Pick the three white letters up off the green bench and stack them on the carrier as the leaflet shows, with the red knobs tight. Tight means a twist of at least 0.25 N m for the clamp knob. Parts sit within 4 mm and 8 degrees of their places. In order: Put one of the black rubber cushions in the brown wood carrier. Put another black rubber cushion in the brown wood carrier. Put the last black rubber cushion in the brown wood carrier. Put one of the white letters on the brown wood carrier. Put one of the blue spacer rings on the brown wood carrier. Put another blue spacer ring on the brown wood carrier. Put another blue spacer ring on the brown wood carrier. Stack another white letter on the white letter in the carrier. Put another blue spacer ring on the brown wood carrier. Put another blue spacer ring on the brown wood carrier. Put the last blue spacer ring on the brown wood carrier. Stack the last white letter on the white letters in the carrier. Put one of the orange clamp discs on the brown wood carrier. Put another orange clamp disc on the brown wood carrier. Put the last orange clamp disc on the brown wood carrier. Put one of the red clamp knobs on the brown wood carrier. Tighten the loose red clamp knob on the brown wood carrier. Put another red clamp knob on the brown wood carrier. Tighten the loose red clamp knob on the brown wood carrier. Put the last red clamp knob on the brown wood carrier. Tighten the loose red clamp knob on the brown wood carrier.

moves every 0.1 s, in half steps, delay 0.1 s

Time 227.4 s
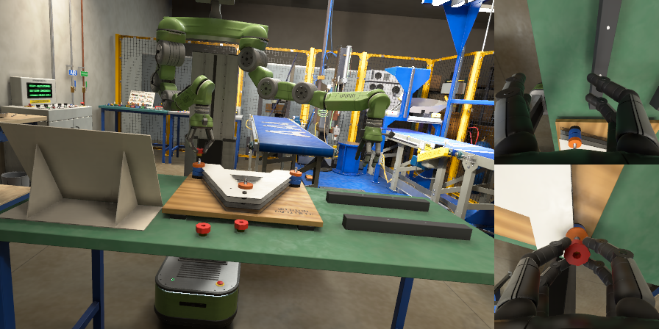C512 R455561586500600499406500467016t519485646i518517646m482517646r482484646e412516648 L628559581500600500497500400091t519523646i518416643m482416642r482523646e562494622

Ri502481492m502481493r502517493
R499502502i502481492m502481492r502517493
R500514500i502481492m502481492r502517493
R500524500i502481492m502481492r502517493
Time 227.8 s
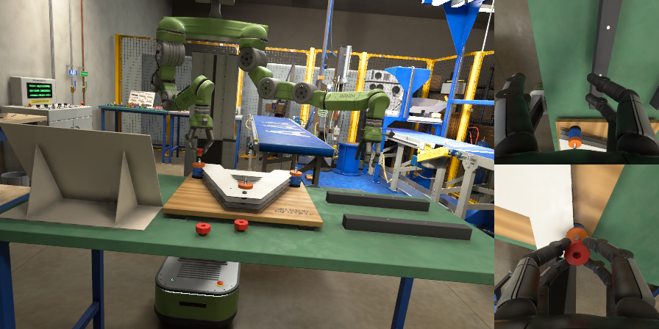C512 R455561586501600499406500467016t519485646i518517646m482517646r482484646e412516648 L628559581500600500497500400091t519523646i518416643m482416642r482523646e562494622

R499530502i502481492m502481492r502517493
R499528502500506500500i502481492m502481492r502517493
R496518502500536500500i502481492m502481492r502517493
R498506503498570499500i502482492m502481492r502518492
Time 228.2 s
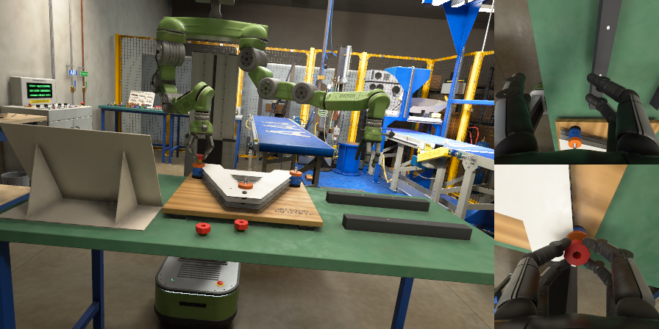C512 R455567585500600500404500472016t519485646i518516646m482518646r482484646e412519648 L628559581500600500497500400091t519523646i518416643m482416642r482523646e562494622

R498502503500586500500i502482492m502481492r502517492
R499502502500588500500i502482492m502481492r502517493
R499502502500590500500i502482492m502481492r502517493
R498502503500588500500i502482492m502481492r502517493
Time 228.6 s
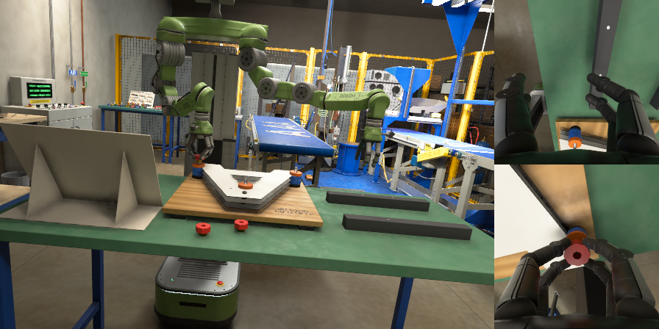C512 R455567585500600499406500533016t519485646i518516646m482518646r482484646e412522648 L628559581500600500497500400091t519523646i518416643m482416642r482523646e562494622

R498502503500590500500i502482492m502481492r502517493
R499502502500584500500i502482492m502481492r502517493
R499502502500552500500i502482492m502481492r502517493
Ri502482492m502481492r502517493
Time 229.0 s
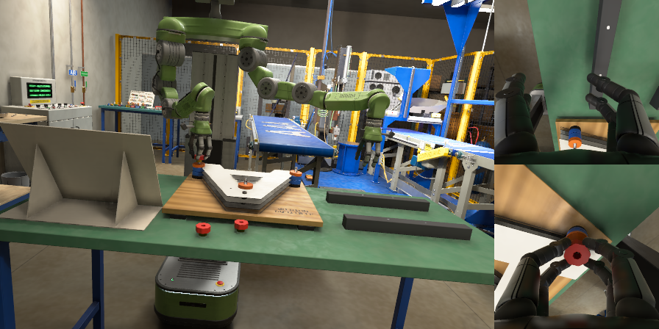C512 R455567585500600499443501582016t519485646i518516646m482518646r482484646e413526647 L628559581500600500497500400091t519523646i518416643m482416642r482523646e562494622

Ri502482492m502481492r502517493
R499502502500500500500t499514494i502482492m502481492r502517493
R499498502i502482492m502481492r502517493
Ri502482493m502481493r502517494
Ri502482492m502481492r502517493
Ri502482492m502481492r502517493
Ri502482492m502481492r502517493
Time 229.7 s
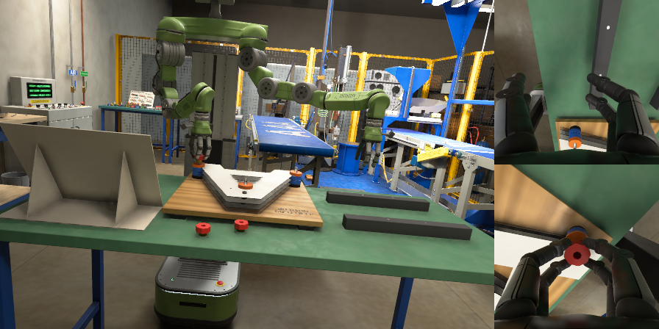C512 R455567585500600499444500583018t519484646i518518646m482519646r482483646e413526647 L628559581500600500497500400091t519523646i518416643m482416642r482523646e562494622

Ri502482492m502481492r502517493
Ri502482492m502481492r502517493
Ri502482492m502481492r502517493
Rt499513495i502483493m502482493r502516494
Rt499506497i501491497m501491497r501508497
Rt500499500i500500501m500500501r500500501
Ri500501500m500501500r500499500
Rt500499500i500501500m500501500r500498500
Rt500498500i500502499m500502499r500498499
Rt500497500i500503500m500503500r500497500
R498500503t500489500i500510500m500510500r500490500
Rt500488500i500514500m500513500r500488500
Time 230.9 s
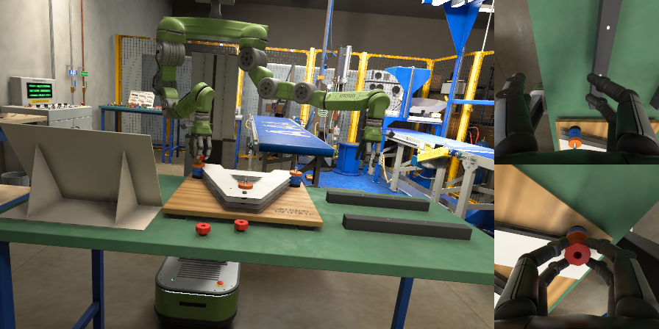C512 R455567585500600499444500583024t519481647i518521646m482522646r482480646e413526647 L628559581500600500497500400091t519523646i518416643m482416642r482523646e562494622

Rt500491500i500510500m500509500r500491500
Ri500503500m500502500r500496500
hold
hold
R503498493
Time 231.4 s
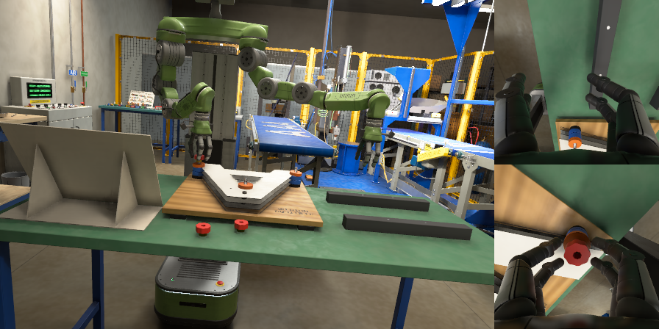C512 R455567585500600499444500583045t519470647i518531646m482531646r482470646e413526647 L628559581500600500497500400091t519523646i518416643m482416642r482523646e562494622

R515498478
R538500494
R564500528
R551500558i500491499
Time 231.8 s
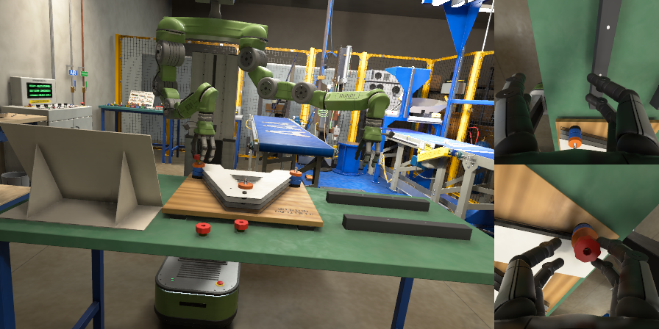C512 R460568584499600499444500583055t519470647i518541647m482531647r482470646e415525644 L628559581500600500497500400091t519523646i518416643m482416642r482523646e562494622

R504498569i500486499
R454500542
R421500490i500499500
R407500454
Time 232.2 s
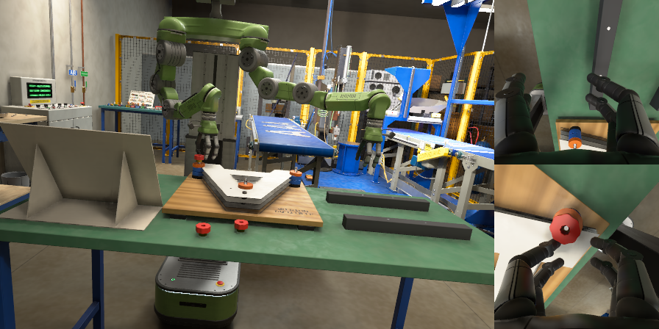C512 R459567593500600499444501583047t518465647i518528646m482530646r482470646e412527651 L629559582499600500497500400091t519523646i518416643m482416642r482523646e562494622

R398504442t501511499
R435502438t500510499
R490504436t500502499i500493499m500493499r500515498
R544498464t500508498i500486497m500485497r500519496
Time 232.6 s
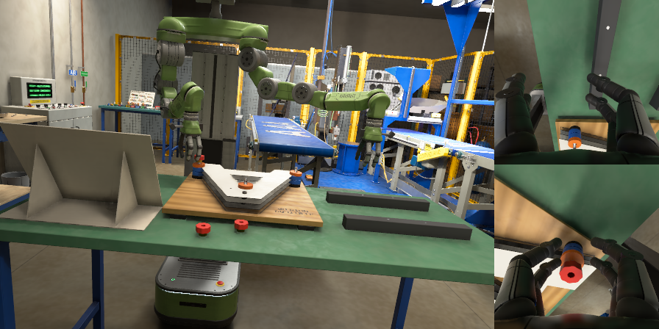C512 R445568580500600500444500583042t519471647i518529646m482530646r482468647e410526649 L628559581500600500497500400091t519523646i518416643m482416642r482523646e562494622

R577498516t500499500i500501500m500501500r500501500
R591498552i500506501
R603500567t500495501r500492502
R566498568m500490500
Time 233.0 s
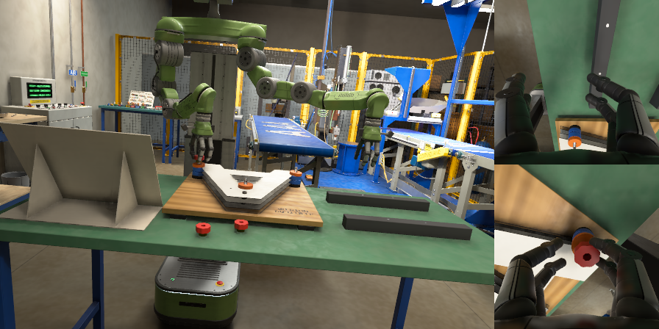C512 R458568583499600499444500583049t519472646i518537647m482535647r482473646e415525644 L627559581500600500497500400091t519523646i518416643m482416642r482523646e562494622

R509498569i500489499m500496500
R452500538m500499500
R416500487i500499500
R404500454
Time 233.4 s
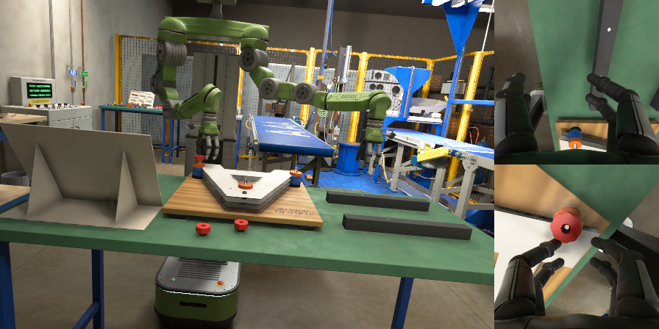C512 R460568593500600499444501583047t518466647i518529646m482529647r482471647e412527651 L629560582499600500497500400091t519523646i518416643m482416642r482523646e563494622

R397504443t501510499
R436502439t501509499
R493504435t500502500r500513499
R547500463r500506499
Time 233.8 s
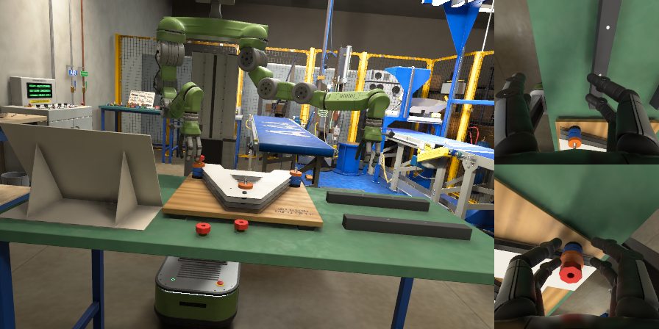C512 R444568580500600500444501583042t519471646i518530646m482530647r482468647e409526649 L628559581500600500497500400091t519523646i518416643m482416642r482523646e562494622

R577498516r500501500
R590498551t500499500
R595498563m500487499
R562498567m500488499
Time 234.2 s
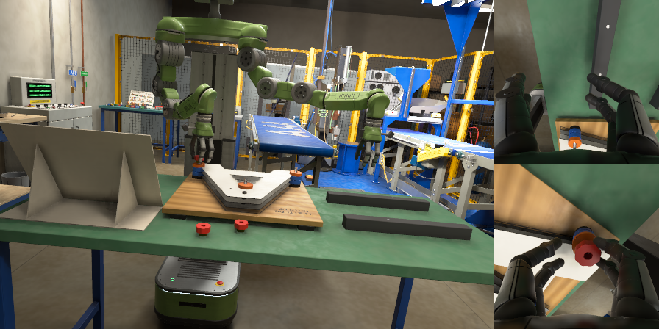C512 R459569583499600499444500583053t518471647i518540647m482534647r482471647e415526644 L628559581500600500497500400091t519523646i518416643m482416642r482523646e562494622

R505500568i500487499m500497500
R450502540i500494500
R419500489i500498500m500502500
R407500454i500501500
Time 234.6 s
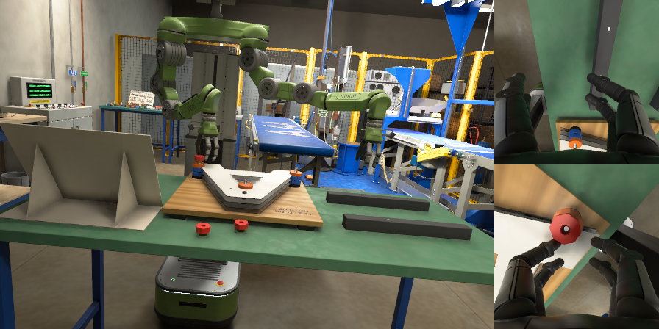C512 R459568593500600499444501583048t518465647i518529647m482529647r482471647e412527651 L629560581499600500497500400091t519523646i518416643m482416642r482523646e563494622

R398504442t501511499i500501500
R436502439t501510499
R493502435t500502500r500512499
R544498464r500506499
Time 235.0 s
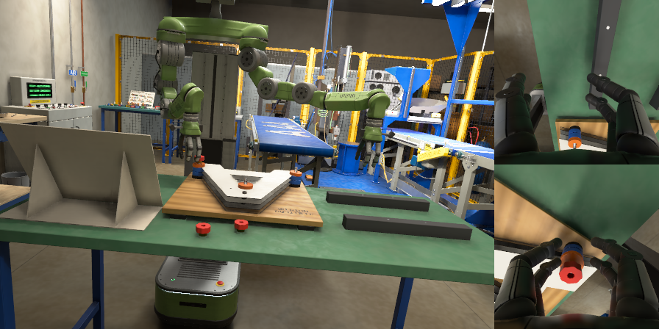C512 R445569580500600500444501583042t519472647i518530647m482530647r482468647e409526649 L628559581500600500497500400091t519523646i518416643m482416642r482523646e562494622

R577498516r500502500
R590498551t500499500
R597500562m500487499r500499500
R562498567m500488499
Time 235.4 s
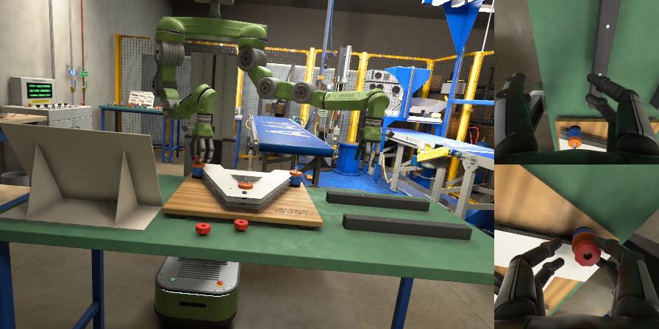C512 R459569583499600499444500583053t518471647i518540647m482535647r482471647e415526644 L628559581500600500497500400091t519523646i518416643m482416642r482523646e562494622

R504500569i500487499m500496500
R450500540i500494499m500500501
R420500488i500498500m500502500
R407500454i500501500
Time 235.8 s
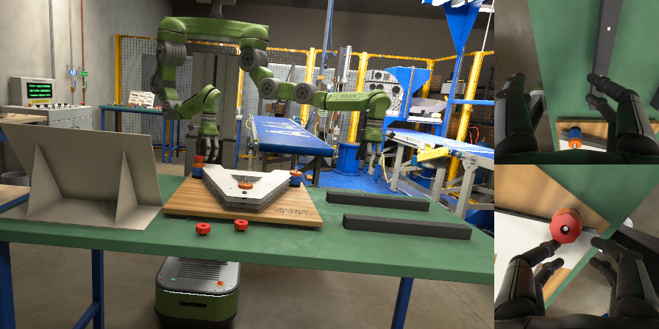C512 R460569594500600499444501583048t517465648i518529647m482529647r482470647e412527651 L629560581499600500497500400091t519523646i518416643m482416642r482523646e563494622

R400504443t502511499i500501500
R435502438t501510499
R491502434t500502499r500512498
R544498464r500506499
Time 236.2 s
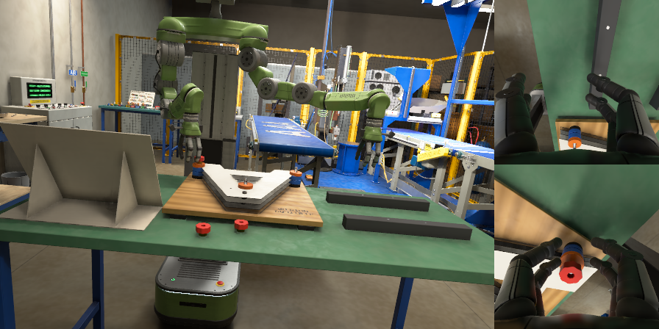C512 R445569578500600500444500583042t519472647i518530647m482530646r482469647e411526645 L628559581500600500497500400091t519523646i518416643m482416642r482523646e562494622

R577498516t500498500r500502500
R590500551
R597498562m500487499r500499500
R562498567m500488499
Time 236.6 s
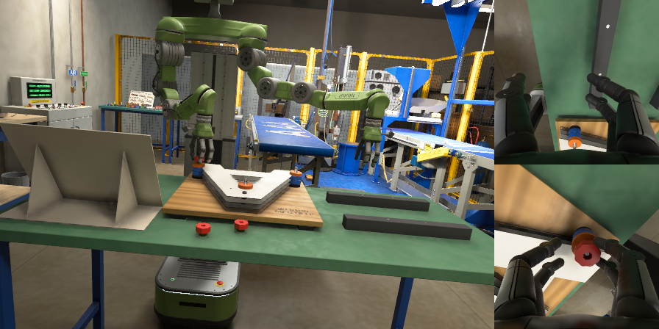C512 R459569583499600499444500583053t519470646i518540647m482534647r482471646e415526644 L628559581500600500497500400091t519523646i518416643m482416642r482523646e562494622

R505500571i500487499m500497500
R452500538i500494499
R419500486i500499500
R405500452m500501500
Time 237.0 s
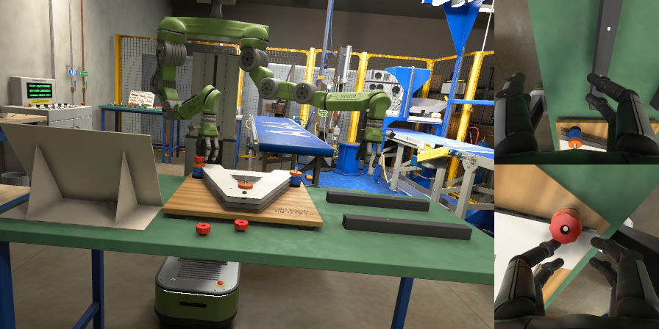C512 R459569593500600499444501583047t518466647i518529646m482529646r482470646e412528651 L629560581499600500497500400091t519523646i518416643m482416642r482523646e563494622

R397504443t501510499m500501500
R436500439t500508499
R491502434t500502500r500513499
R544498464
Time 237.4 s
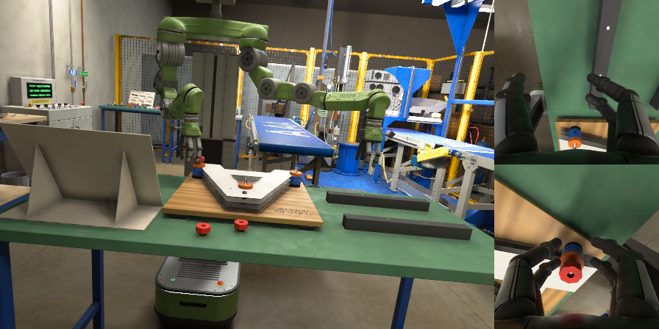C512 R445570580500600500444501583043t518471647i518530647m482529646r482467646e409527649 L628559581500600500497500400091t519523646i518416643m482416642r482523646e562494622

R578496514r500502500
R561498546
R524496550m500488499
R494498533m500488499r500499500
